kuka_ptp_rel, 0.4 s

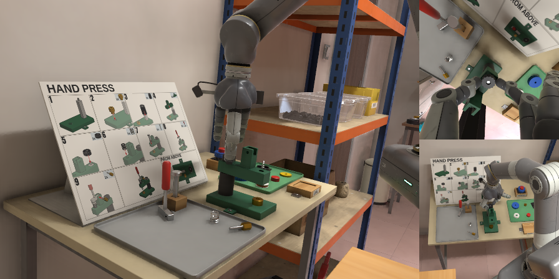R joints 17 17 9 117 -18 54 66, 513 -80 129, 0 0 -100, 6 -100 0, 30, tips 0 -29 176, 30 120 161, 0 24 178, -30 121 160. Torso joints 705. Camera 508 816 343, 6 -98 -21, -99 -8 9

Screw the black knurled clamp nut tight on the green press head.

PTP_REL {A1 -6.32, A2 -0.17, A3 -7.25, A4 0.01, A5 3.04, A6 0.01, A7 41.79}
GRIP(10.8)
SET_thumb({thumb_x 0.0, thumb_y 11.1, thumb_z -3.8})
SET_index({index_x 0.0, index_y -12.4, index_z 10.1})
SET_middle({middle_x 0.0, middle_y -16.7, middle_z -6.5})
SET_ring({ring_x 0.0, ring_y -12.0, ring_z 9.5})
